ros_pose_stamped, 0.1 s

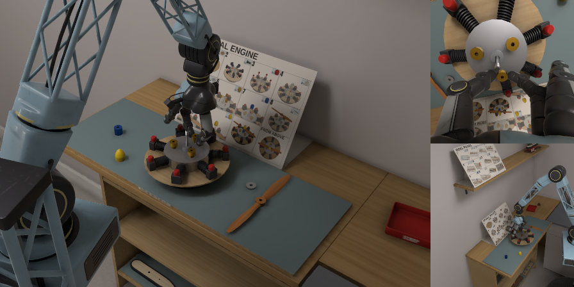R 588 -146 1015, 2 6 -100, 60 80 6, 22, tips 0 -24 176, 30 104 173, 0 21 178, -30 106 170. Base. Camera -526 -553 1844, 77 24 -59, 31 -95 1
pose: {position: {x: 0.5877, y: -0.1458, z: 1.0153}, orientation: {x: 0.318, y: 0.948, z: 0.033, w: 0.000}}
gripper: {position: 0.0215}
thumb: {thumb_x: 0.0000, thumb_y: -0.0238, thumb_z: 0.1760}
index: {index_x: 0.0303, index_y: 0.1042, index_z: 0.1728}
middle: {middle_x: 0.0000, middle_y: 0.0211, middle_z: 0.1781}
ring: {ring_x: -0.0303, ring_y: 0.1059, ring_z: 0.1703}
base: {forward: 0.0000, left: 0.0000, turn_left: 0.000}

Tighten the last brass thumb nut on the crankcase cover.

pose: {position: {x: 0.5877, y: -0.1460, z: 1.0152}, orientation: {x: 0.109, y: 0.993, z: 0.033, w: 0.009}}
gripper: {position: 0.0265}
thumb: {thumb_x: 0.0000, thumb_y: -0.0266, thumb_z: 0.1759}
index: {index_x: 0.0303, index_y: 0.1057, index_z: 0.1724}
middle: {middle_x: 0.0000, middle_y: 0.0233, middle_z: 0.1778}
ring: {ring_x: -0.0303, ring_y: 0.1059, ring_z: 0.1704}
